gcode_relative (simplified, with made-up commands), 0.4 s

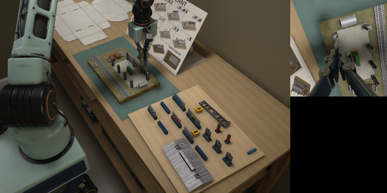R 510 248 118, 0 0 -100, -100 1 0, 2. Base. Camera 22 -524 871, 37 58 -73, 83 -55 -2

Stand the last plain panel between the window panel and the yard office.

G91 G1 X-0.4 Y0.4 Z-8.0 A0.0 B0.0 C0.0 S0.0
